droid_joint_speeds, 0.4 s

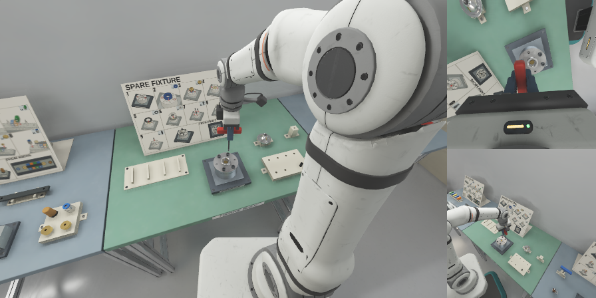R joints -17 7 116 0 57 107, 457 126 1034, 0 0 -100, -100 0 0, 17. Torso joints 462. Camera 1 150 1489, 65 0 -76, 0 -100 0

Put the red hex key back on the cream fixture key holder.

[0.42, 0.08, -0.26, 0.00, 0.19, -0.56, 1.00, 0.000]
